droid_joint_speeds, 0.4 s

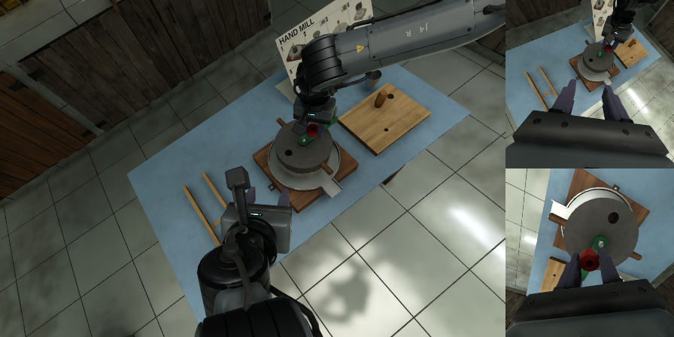R joints 104 22 -133 58 -64 31 -147, 636 -305 247, -1 0 -100, 100 8 -1, 35. L joints 107 22 -102 76 -44 27 -95, 637 -27 442, 19 -65 -73, -96 -27 -1, 50. Torso joints 453. Base. Camera 539 77 867, 31 -31 -90, -90 -39 -18

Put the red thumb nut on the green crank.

[-0.22, -0.24, -0.13, -0.47, 0.10, 0.20, -0.12, 1.00, 0.00, 0.00, 0.00, 0.00, 0.00, 0.00, 0.00, 0.47, 0.000, 0.000, 0.000, 0.000]
